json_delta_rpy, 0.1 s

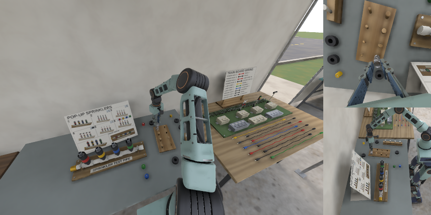R 601 -69 106, 0 0 -100, -39 92 0, 26. Base. Camera 1 106 754, 74 -27 -62, -34 -94 0

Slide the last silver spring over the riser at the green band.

{"arm": {"position": {"x": 0.3, "y": -0.1, "z": 5.9}, "grip": 0.15}}
